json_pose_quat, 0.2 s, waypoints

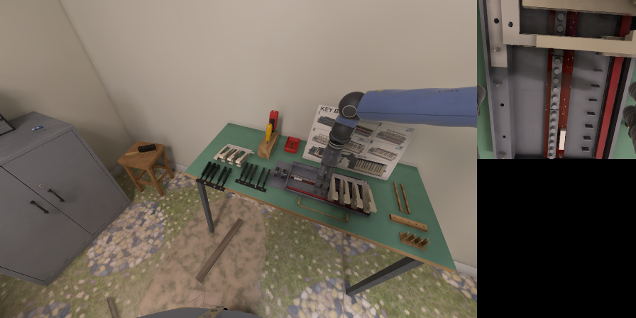R 754 -273 64, 0 0 -100, -97 22 0, 152, tips 0 -92 177, 15 90 178, -15 90 178. Base. Camera 131 3 704, 71 14 -69, 19 -98 -1
{"arm": {"position": [0.754, -0.273, 0.064], "rotation": [0.002, 0.623, -0.782, 0.000], "gripper": 0.152, "thumb": [0.000, -0.092, 0.177], "index": [0.015, 0.090, 0.178], "middle": [-0.015, 0.090, 0.178]}, "base": [0.000, 0.000, 0.000]}

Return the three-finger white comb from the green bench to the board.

{"arm": {"position": [0.760, -0.254, 0.081], "rotation": [0.009, 0.597, -0.802, 0.001], "gripper": 0.135, "thumb": [0.000, -0.079, 0.176], "index": [0.015, 0.078, 0.178], "middle": [-0.015, 0.078, 0.178]}}
